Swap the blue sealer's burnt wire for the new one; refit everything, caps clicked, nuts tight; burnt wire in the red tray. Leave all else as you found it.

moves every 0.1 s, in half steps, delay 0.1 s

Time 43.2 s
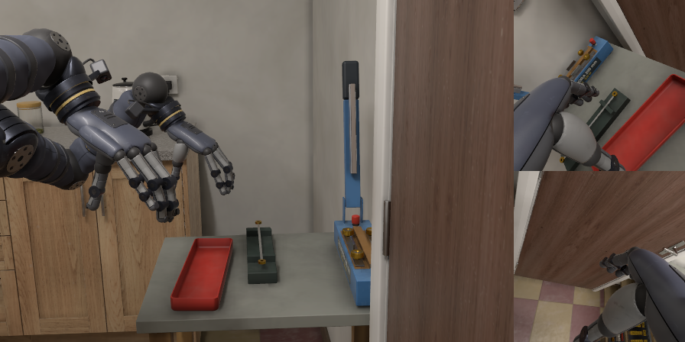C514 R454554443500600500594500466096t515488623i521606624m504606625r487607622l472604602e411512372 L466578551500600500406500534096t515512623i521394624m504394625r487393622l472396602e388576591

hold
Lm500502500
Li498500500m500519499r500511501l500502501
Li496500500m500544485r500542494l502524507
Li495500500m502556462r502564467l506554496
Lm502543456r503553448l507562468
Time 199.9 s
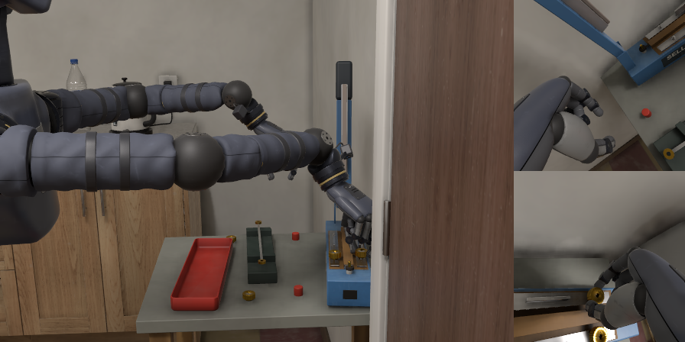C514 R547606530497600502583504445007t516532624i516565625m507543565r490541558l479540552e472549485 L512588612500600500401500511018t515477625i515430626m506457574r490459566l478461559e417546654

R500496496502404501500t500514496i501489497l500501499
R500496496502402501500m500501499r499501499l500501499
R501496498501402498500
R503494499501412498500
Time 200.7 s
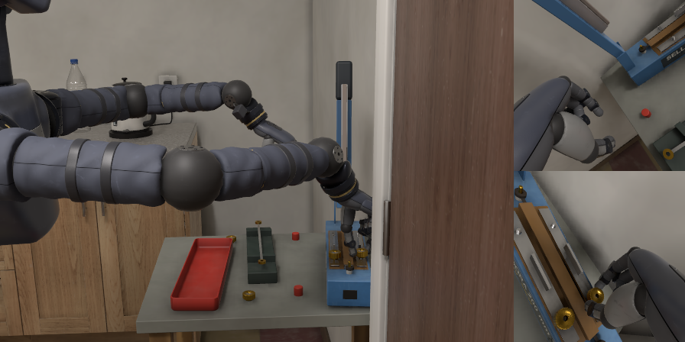C514 R547606529497600498590504544008t517532624i515565625m507545563r490542556l478542551e472550460 L512588612500600500401500511018t515477625i515430626m506457574r490459566l478461559e417546654

hold
hold
R503500499
R503504499t498515495r500501500
hold
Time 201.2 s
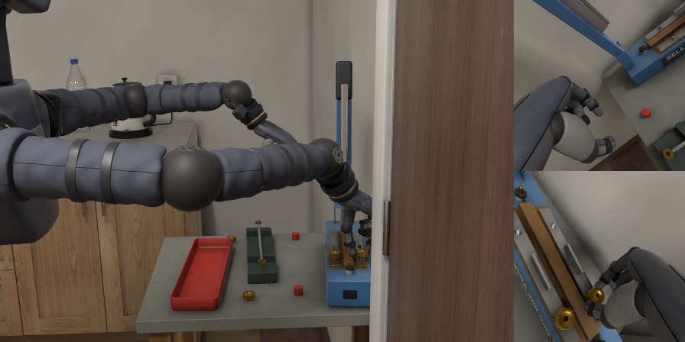C514 R547606529497600498590504544008t517532624i515564625m507545563r490542556l478542551e472550460 L512588612500600500401500511018t515477625i515430626m506457574r490459566l478461559e417546654

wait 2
Rt499507498i501495499
Rt500501500i500500501
Rt500498500i500502500
Rt500497500i500503500
hold
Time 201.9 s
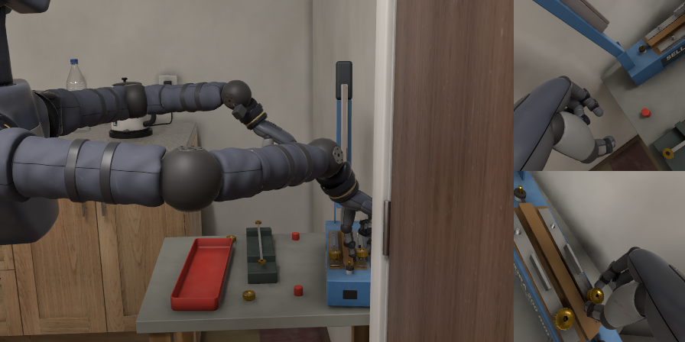C514 R547606529497600499590503544010t518530625i515566625m507545563r490543556l478542551e472550460 L512588612500600500401500511018t515477625i515430626m506457574r490459566l478461559e417546654

hold
Rt499499500i500498500
hold
R500502500500520500500e500504504
R500500500500558500500e504504524
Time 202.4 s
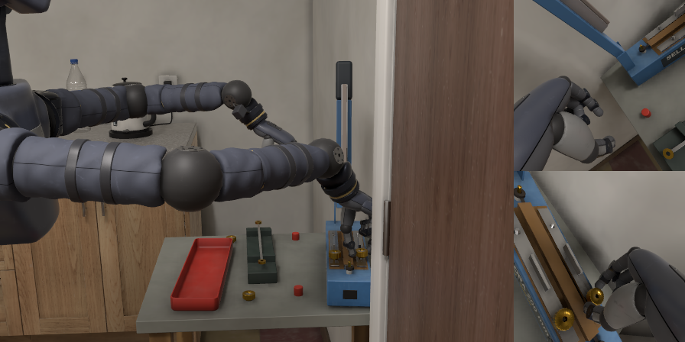C514 R547606529497600499590503543012t518529624i515566625m507545563r490543556l478542551e472550460 L512588612500600500401500511018t515477625i515430626m506457574r490459566l478461559e417546654

R499500502500588500500t499499500
R499498502498598499500
R499500502498600499500
R501502503498600499500
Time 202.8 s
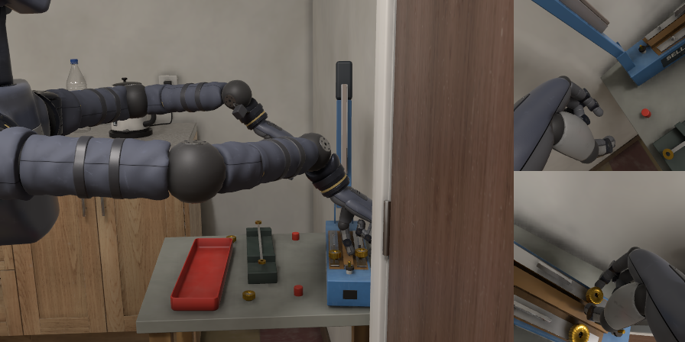C514 R547606529496600501598504479013t516528624i515566625m507545563r490543556l478542551e473549469 L512588612500600500401500511018t515477625i515430626m506457574r490459566l478461559e417546654

R500502500498582499500t501500500
R497502501498542499500
hold
R500502500500502500500t502500500i500499499
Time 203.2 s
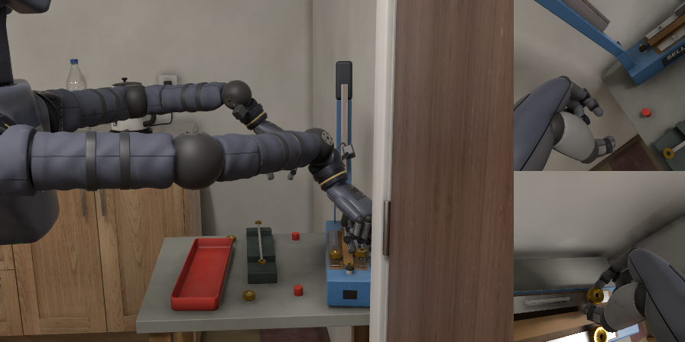C514 R547606530497600502577504437013t516528624i515566625m507545563r490543556l478542551e472549486 L512588612500600500401500511018t515477625i515430626m506457574r490459566l478461559e417546654

R500502500
hold
Rt499504500i500502500m500498512r500497510l501497509
Rt498504500i500503501
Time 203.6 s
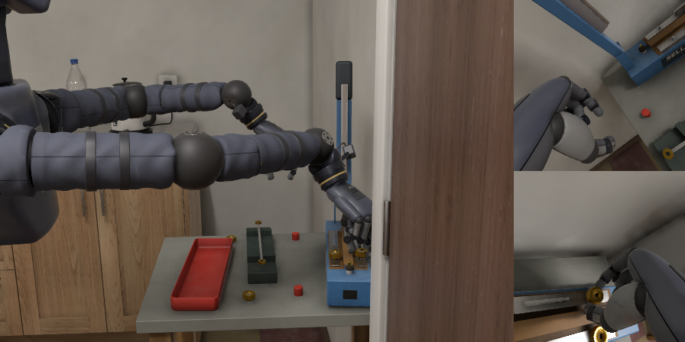C514 R547606529497600502577504436013t517528624i515566624m507545563r490543556l478542551e471549487 L512588612500600500401500511018t515477625i515430626m506457574r490459566l478461559e417546654

R503502499
Rt499504500i500502501
R501502498t500501500
Rt500504499i500495499m499501499l500500499
Rt500508498i501490498m500500497r500500498l500500498
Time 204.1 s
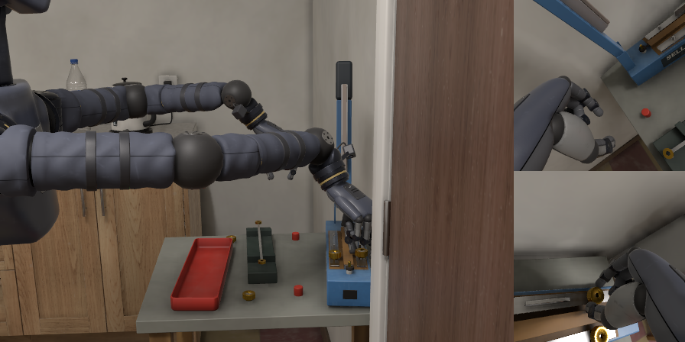C514 R547606530497600502577504437011t515531624i515570626m507543574r490540566l479539560e471549487 L512588612500600500401500511018t515477625i515430626m506457574r490459566l478461559e417546654

Rt501513496i502486496r500500497l501500497
Rt501513496m500500497
Rt501514496i501488497m500500497r500500497l501501497
Ri501489497m500500497r500500497
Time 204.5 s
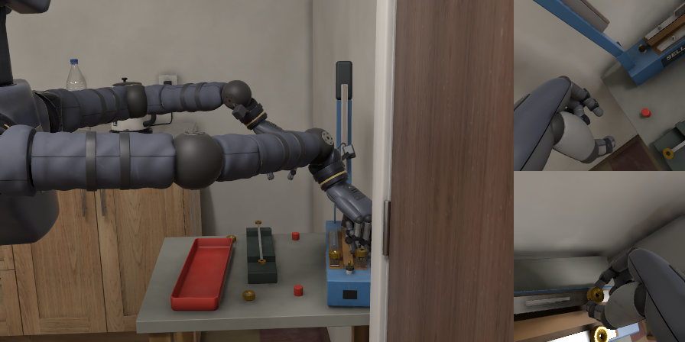C514 R547606530497600502577504437007t515532624i516565625m507543571r490540563l479539557e471549487 L512588612500600500401500511018t515477625i515430626m506457574r490459566l478461559e417546654

Rt501513496m500500497l501500498
Rm500500497r500501497l500500498
hold
R501500498m500500497r500501497l500500498
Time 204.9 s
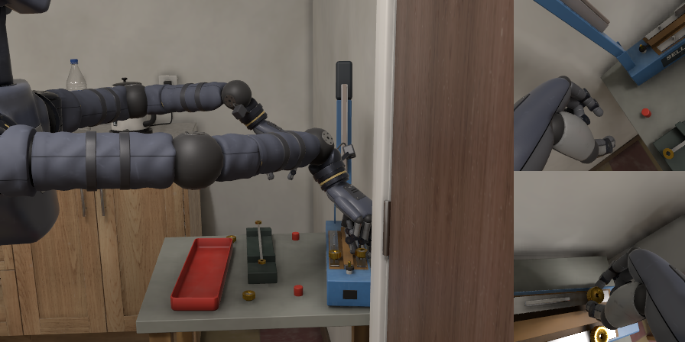C514 R547606530497600502577504437007t515532624i515565625m507543568r490540560l479539554e471549487 L512588612500600500401500511018t515477625i515430626m506457574r490459566l478461559e417546654

R501496498
R501494498500480500500t501514496m500500497r500501498l500501498
R503494499500442500500
R501494498501412498500
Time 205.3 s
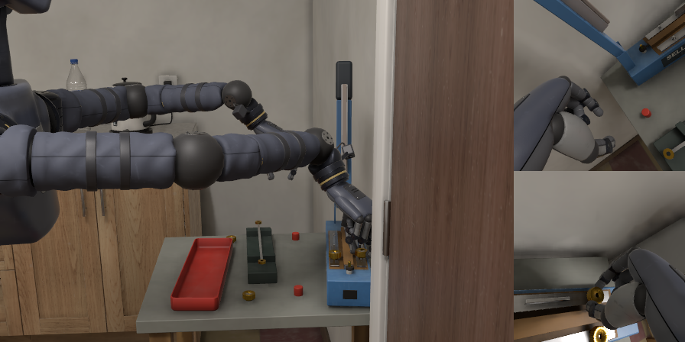C514 R547606530496600502581504441007t515532624i515565625m507543565r490541557l479540552e472549485 L512588612500600500401500511018t515477625i515430626m506457574r490459566l478461559e417546654

R501494498503402499500m500502499r500501499l500501499
R500494500502400501500
R499498502500402500500
R501500503501418498500
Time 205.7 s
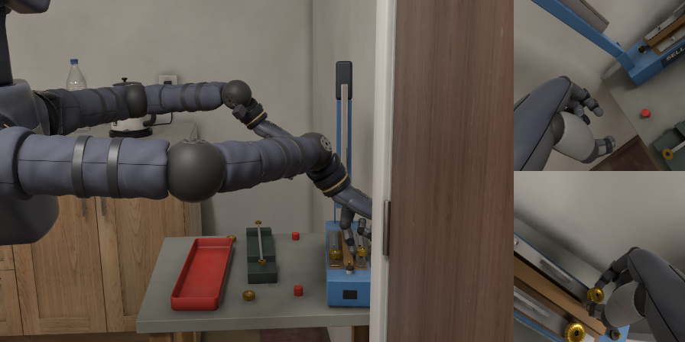C514 R547605529496600499600504507007t515533624i515565625m507545563r490542556l478541551e473549465 L512588612500600500401500511018t515477625i515430626m506457574r490459566l478461559e417546654

R502498501503456499500e498498481
hold
hold
R499500502
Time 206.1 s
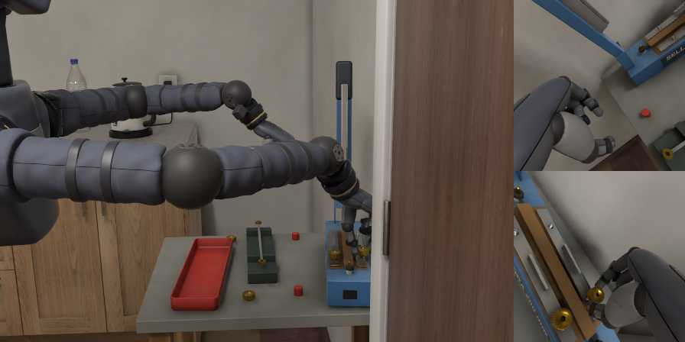C514 R547605529497600498590504543007t515533624i515565625m507545563r490542556l478541551e472549460 L512588612500600500401500511018t515477625i515430626m506457574r490459566l478461559e417546654

hold
hold
hold
R500486500
R496472500
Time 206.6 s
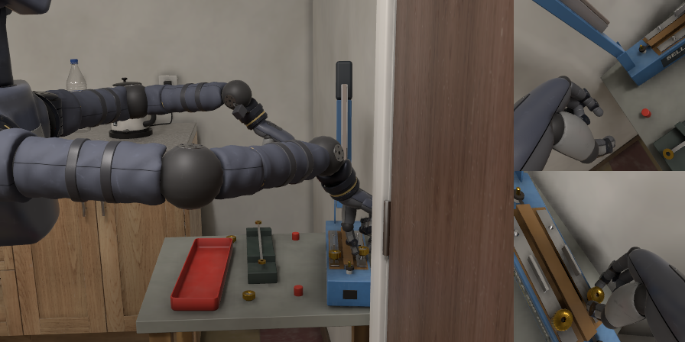C514 R547605529497600498590504543007t515533624i515565625m507545563r490542556l478541551e472549460 L512588612500600500401500511018t515477625i515430626m506457574r490459566l478461559e417546654

R481464493500506500500
R463468485500512500500
R436490472500522500500
R411514463500532500500
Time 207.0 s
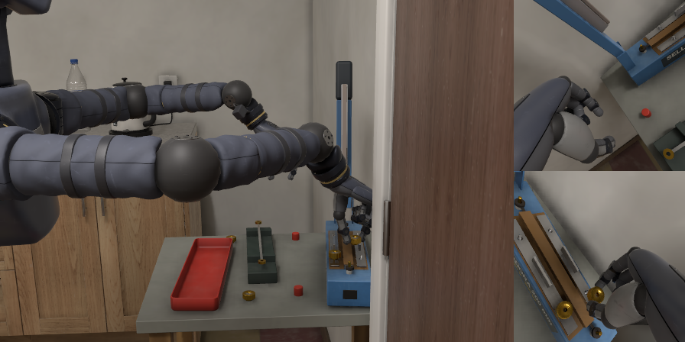C514 R543599528497600499592503539007t515533624i515566625m507545563r490542556l478541551e472545456 L512588612500600500401500511018t515477625i515430626m506457574r490459566l478461559e417546654

R399526460500534500500
R398528459499534502500
R398528459499536502500
R399530460499536502500
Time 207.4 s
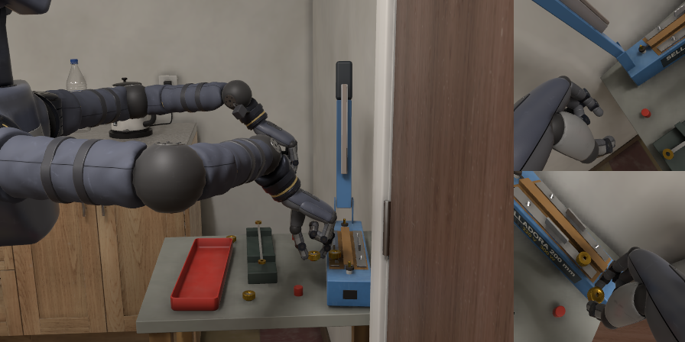C514 R519603518497600500599503512007t515533624i515566625m507545563r490542556l478541551e468544441 L512588612500600500401500511018t515477625i515430626m506457574r490459566l478461559e417546654

R409542464499532502500
R423552471499526502500
R453560483499516502500
R485560493
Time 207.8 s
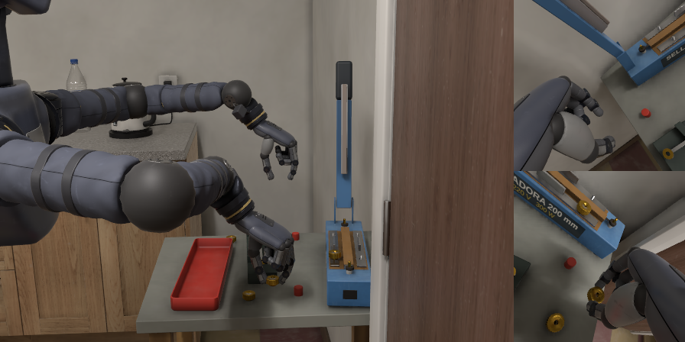C514 R501613511497600501599503490007t515533624i515566625m507545563r490542556l478541551e465549435 L512588612500600500401500511018t515477625i515430626m506457574r490459566l478461559e417546654

R500548500
R500532500
R498514499
R498504499
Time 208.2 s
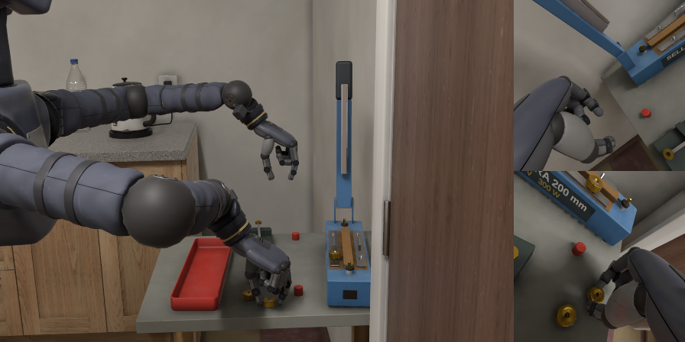C514 R500622511497600501599503488007t515533624i515565625m507545563r490542556l478541551e465554435 L512588612500600500401500511018t515477625i515430626m506457574r490459566l478461559e417546654

hold
hold
Rt502510497i502492498
R500502500t501503499i501497499
Rt500499500i500501500
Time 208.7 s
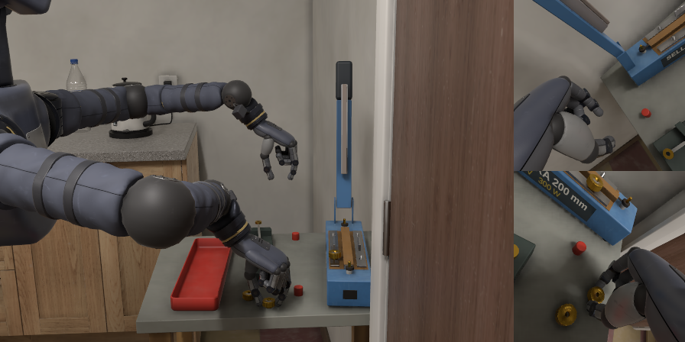C514 R500622511497600500599503488007t515533624i515566625m507545563r490542556l478541551e465554435 L512588612500600500401500511018t515477625i515430626m506457574r490459566l478461559e417546654

Rt500498500i500502500
Rt500497500i499503500
Rt500497500i499505500
Rt500497500
Ri500505501
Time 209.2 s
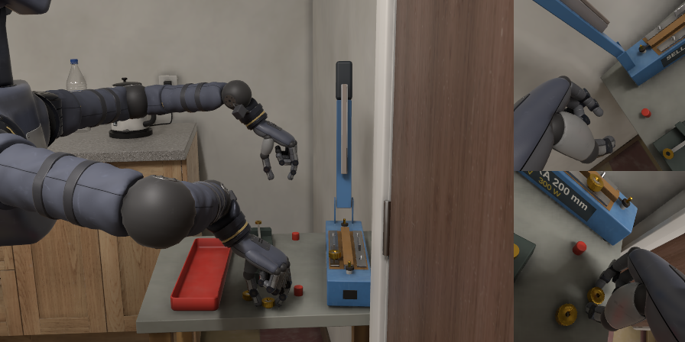C514 R500622511497600500599503489012t515529624i515567624m507545563r490542556l478541551e465554435 L512588612500600500401500511018t515477625i515430626m506457574r490459566l478461559e417546654

R500496500i500504501
R504476502i500504501
R511452505498506499500t500497500i500501500m500499502r500499501l500499501
R536440521497528497500t500496500i500498500m500499505r500497503l501498503
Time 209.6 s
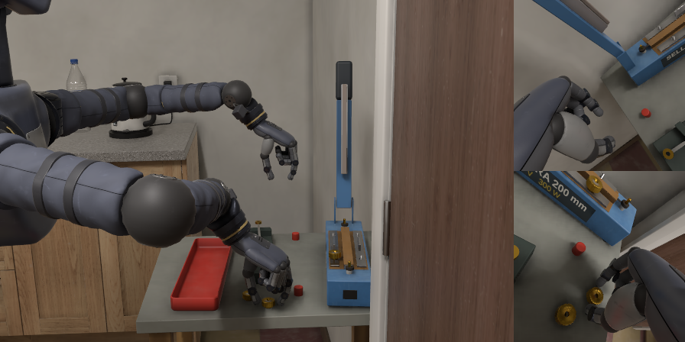C514 R500620511497600500599503489016t515527624i515572625m507545563r490542556l478541551e465553435 L512588612500600500401500511018t515477625i515430626m506457574r490459566l478461559e417546654

R567440542497550497500m500500506r500498506l501498505
R585444555496564494500m500500506
R590452557494568493500m500500506r500500503
R582460551496562494500m500500502r500500502l500500502
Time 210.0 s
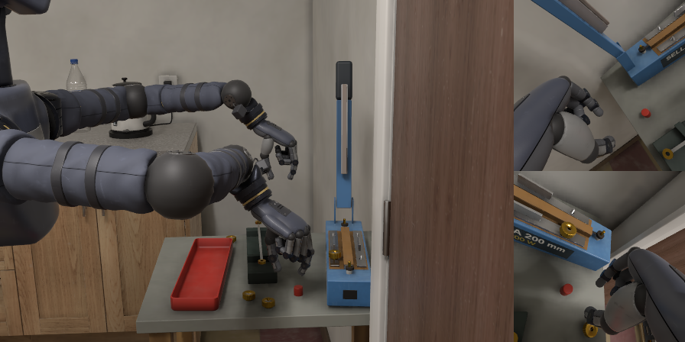C514 R511609517499600499593501463018t514524624i515571625m507544568r490540560l479539555e471548452 L512588612500600500401500511018t515477625i515430626m506457574r490459566l478461559e417546654

R572464544496554494500m499500502r500500502
R561472535496546494500m499500502r500500502l500500502
R547488526498536495500m500499503r500500502
R532500517498524495500m500500502r500500502l500500502
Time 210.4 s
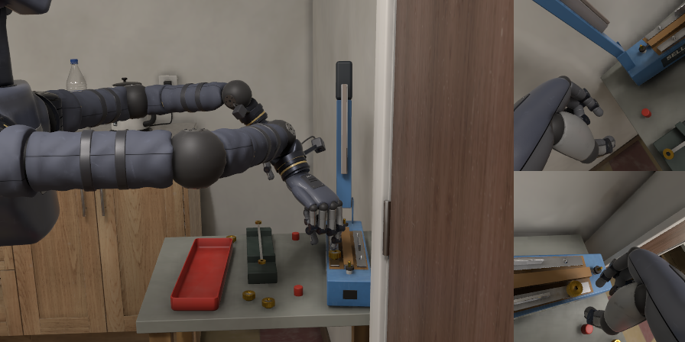C514 R530600529502600496564496423018t514524624i515570625m506544572r490540564l478539557e473546480 L512588612500600500401500511018t515477625i515430626m506457574r490459566l478461559e417546654

R515504507m500500501r500500502
R504502500501502498500
Rl501500501
hold
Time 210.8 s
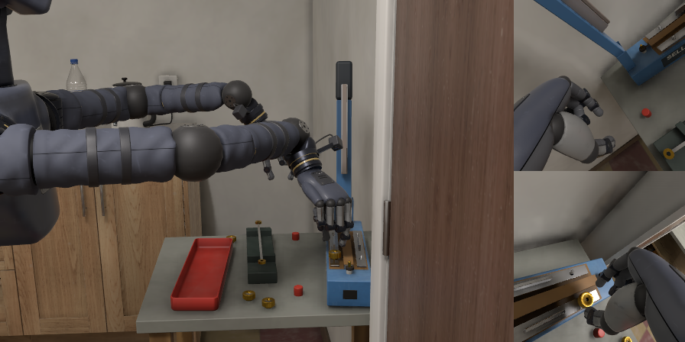C514 R534600531503600495555494417018t514524624i515571625m506544574r490540566l478539559e471547490 L512588612500600500401500511018t515477625i515430626m506457574r490459566l478461559e417546654

hold
R499516502t501502500i500498500
R500530500t501509498i501492498m500500499r500500499l500500499
R500530500t500501500i500498500m500500501r499500500l499500500
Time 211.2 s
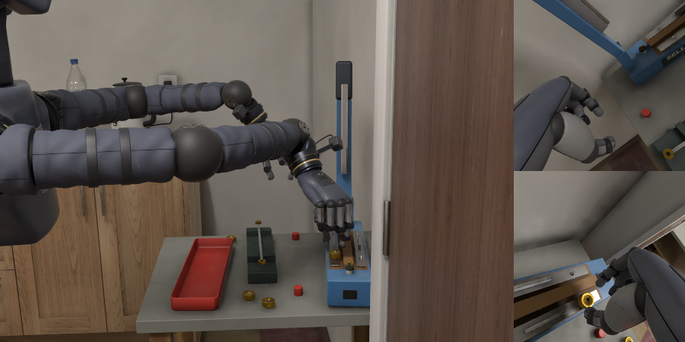C514 R534601531503600495555494417018t515524624i515570625m506544574r490540566l479539560e471547489 L512588612500600500401500511018t515477625i515430626m506457574r490459566l478461559e417546654

R500522500t501511498i501489498m500500499r500500499l500500499
R498512499t500496501i500503501m500500501r500500501l500500501
Rt501508498i501492498m500500499r500500499l501500499
Rt499494501i499503501m500500501r500500501l500500501
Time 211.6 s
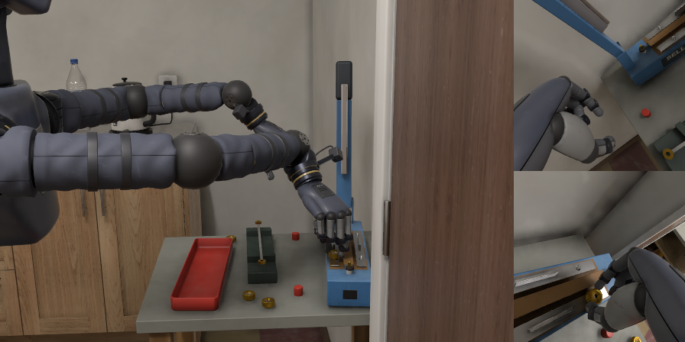C514 R534606531503600495555494417009t516530623i516566625m506543573r490540566l479539559e471550490 L512588612500600500401500511018t515477625i515430626m506457574r490459566l478461559e417546654

Rt499496501i499503501
Rt500499500i499500500
Rt501512497i502489497m500500498r500501498l500500498
R500500500t502521494i503480494m500500497r500500497l501500497
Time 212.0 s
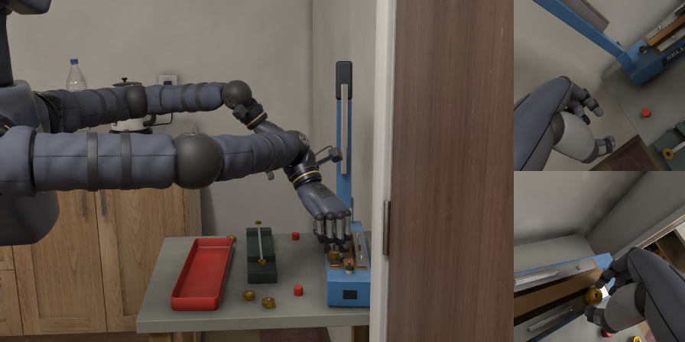C514 R534606531503600495555494417014t515526624i515568625m506543574r490540566l478539560e471550490 L512588612500600500401500511018t515477625i515430626m506457574r490459566l478461559e417546654

Rt502521493i504479493m500500497r500500497
Ri503480493m500500497r500500497l501501497
Rm500500497r500500497
R499498502498494499500t502518494m500500497r500500497l501500498
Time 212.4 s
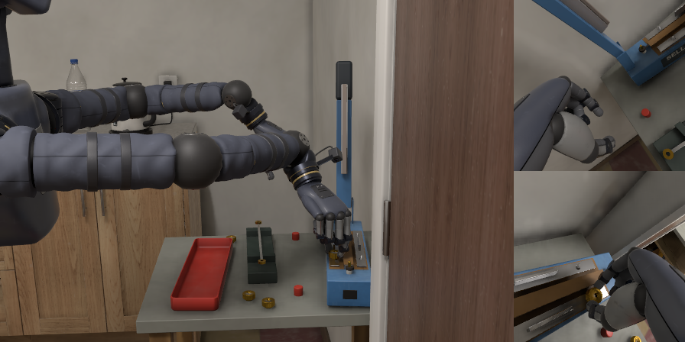C514 R534606531503600495555494417007t515532623i517565625m506543571r490540564l479539557e471550490 L512588612500600500401500511018t515477625i515430626m506457574r490459566l478461559e417546654

R499498502500462500500m500500497r500500497l500500498
R500500500500426500500m500500497l500500498
R498500499500406500500t504518494m500500497r500501497l500500498
R498500499502398501500m500500497l500501498
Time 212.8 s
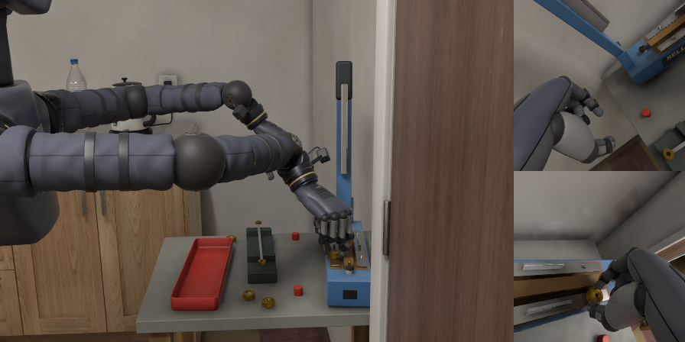C514 R534606531504600495570494429006t514533623i516565625m506544567r490540560l479540554e473548480 L512588612500600500401500511018t515477625i515430626m506457574r490459566l478461559e417546654

R500500500502398501500
R500500500502398501500m500501498r499501498
R501500503502400501500
R499500502502404501500l500501499
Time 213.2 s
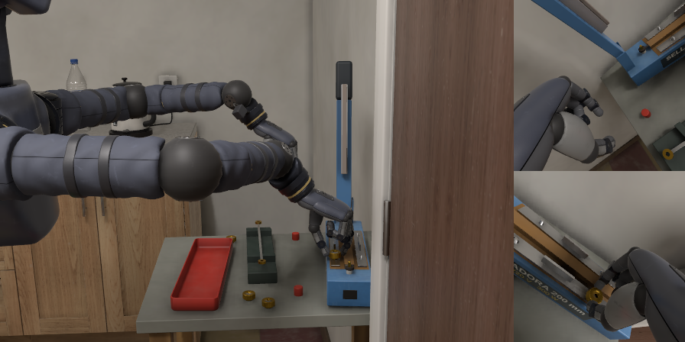C514 R534606531506600500600494508007t515532623i516564625m506544564r490541557l479541552e472546456 L512588612500600500401500511018t515477625i515430626m506457574r490459566l478461559e417546654

R499500502500430500500e493486468
R501500503501470498500m500501499r500502499
hold
hold
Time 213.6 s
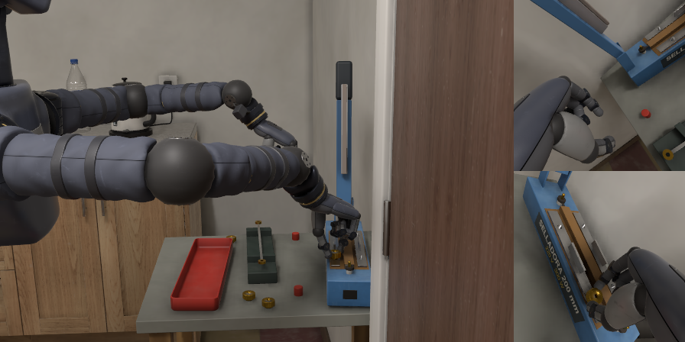C514 R534606531505600503584494554007t515532623i516564624m506545563r490542556l478542551e470544448 L512588612500600500401500511018t515477625i515430626m506457574r490459566l478461559e417546654

Ri502483494
R500500504500500500500t502509498i501492498
Rt500499500i501500500
Rt500498500i500502500
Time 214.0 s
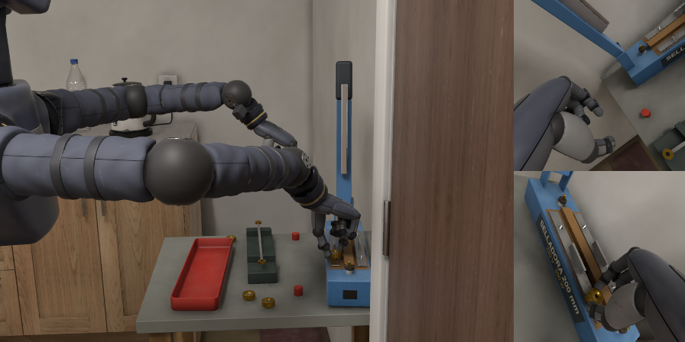C514 R534606531505600503583494555008t514531624i515564625m506545562r490543556l478542551e470544448 L512588612500600500401500511018t515477625i515430626m506457574r490459566l478461559e417546654

Ri500502500
R500500500
Ri501500500
R497488497501508498500t501501500i500499500
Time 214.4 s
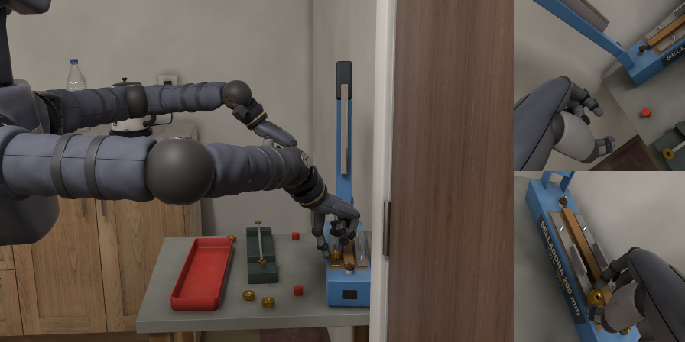C514 R534606531505600503583494555012t514529624i516566625m506545562r490543556l478542551e470544448 L512588612500600500401500511018t515477625i515430626m506457574r490459566l478461559e417546654

R492470494502522492500
R481470489503542484500e498494490
R471486487504562478500t501497500i500501500m500499505r500499502l501498502e501512498
R470496484505570474500t500496501i499502501m500499506r500498506l501497503
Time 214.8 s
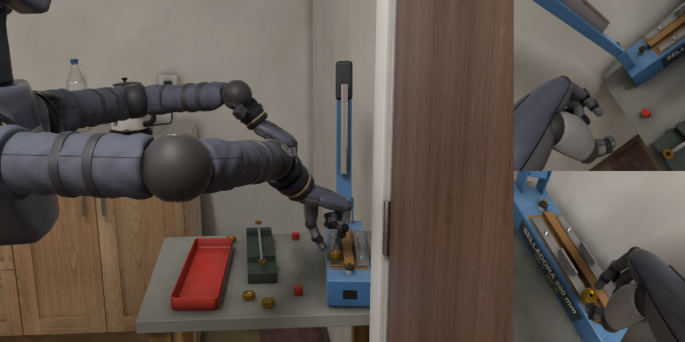C514 R531601529514599502593486534011t515530624i516565625m506545562r490543556l478542551e470542446 L512588612500600500401500511018t515477625i515430626m506457574r490459566l478461559e417546654

R475498488507566475500m500498508r500498504l501498506
R480500491505554480500i500502501m500498505r500499507l500499503
R487502494501530489500m500499504r500499505l500500502
Rl500500502
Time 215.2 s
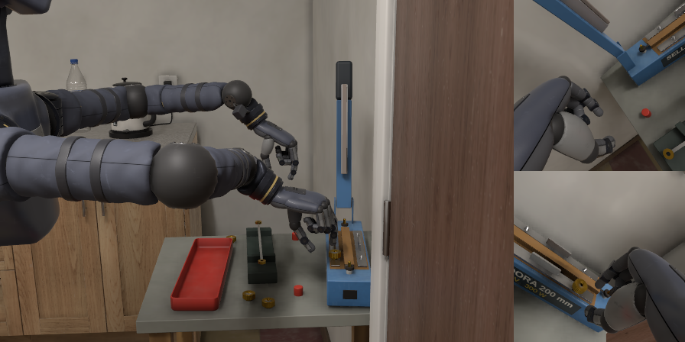C514 R526601527531595497595469490015t515526625i515568626m507543570r490541563l479539556e471546452 L512588612500600500401500511018t515477625i515430626m506457574r490459566l478461559e417546654

Rm500500502r500500502
Rm500500502r500500501
R500500500t501511500l501500501
Rt505532492
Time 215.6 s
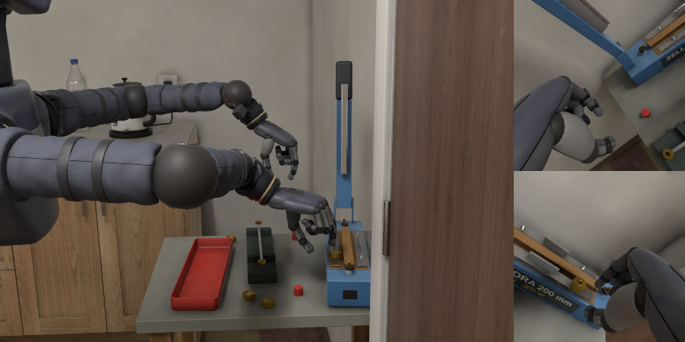C514 R526601527531595496594469489015t515526625i516568626m507543573r490540566l478539558e471547453 L512588612500600500401500511018t515477625i515430626m506457574r490459566l478461559e417546654

Rt508545478
Rt509543472
hold
hold
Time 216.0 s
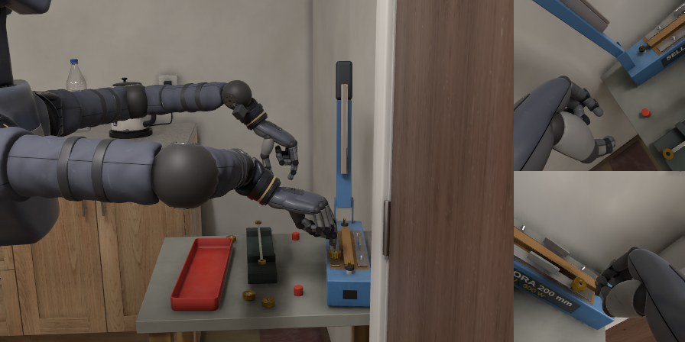C514 R526601527531595496594469489000t523568607i515572626m507543573r490540566l479539558e471547453 L512588612500600500401500511018t515477625i515430626m506457574r490459566l478461559e417546654

Ri500495499
Rt501508491
hold
hold
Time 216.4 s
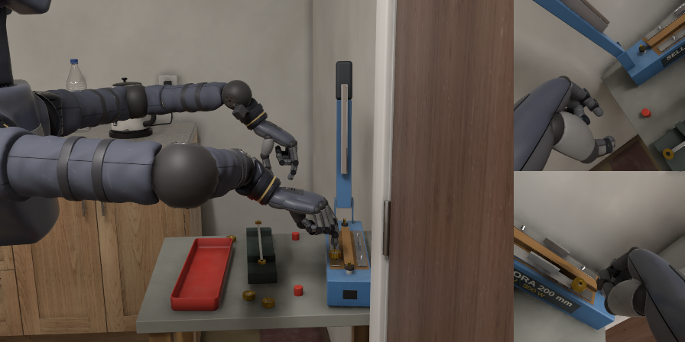C514 R526601527531595496594469489000t525572603i514574626m506543574r490540566l479539558e471547453 L512588612500600500401500511018t515477625i515430626m506457574r490459566l478461559e417546654

R501514498
R501526498
R501530498
R500524500
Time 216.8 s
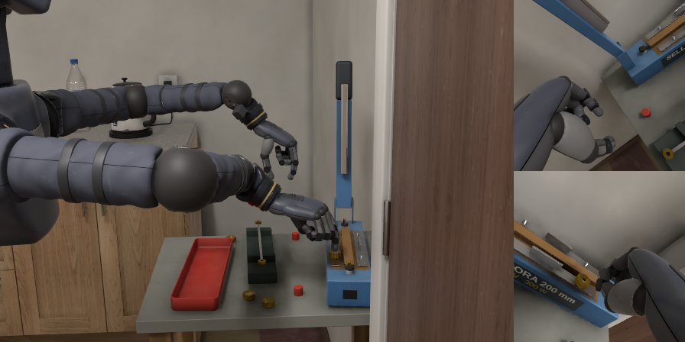C514 R526605526531595496594469489000t525573602i514573626m506544574r490540566l479539558e471548453 L512588612500600500401500511018t515477625i515430626m506457574r490459566l478461559e417546654

R500516504
R503508508
R513504510
R521500512
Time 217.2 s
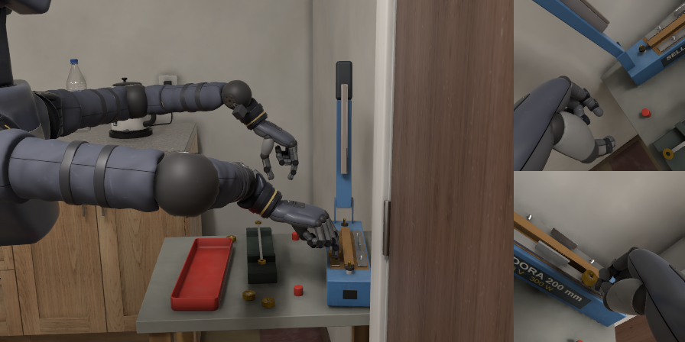C514 R527608527531595496594469489000t525573602i514573626m507543574r490540566l479539558e471550455 L512588612500600500401500511018t515477625i515430626m506457574r490459566l478461559e417546654

R519500520
R512500526
R504500530
R494498532
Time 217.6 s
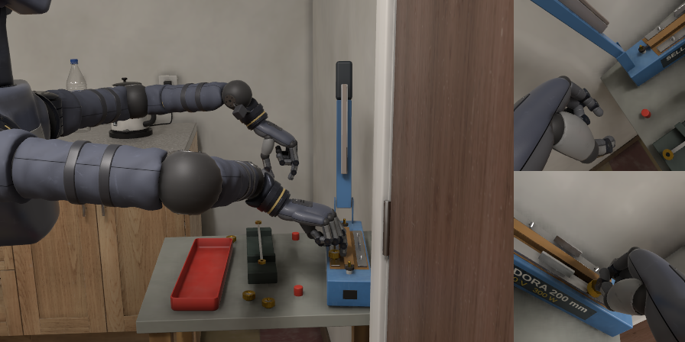C514 R531608530531595496594469489000t525574601i514575626m507543574r490540566l479539558e472551459 L512588612500600500401500511018t515477625i515430626m506457574r490459566l478461559e417546654

R484498526
R475498517
R471498506
R472498494
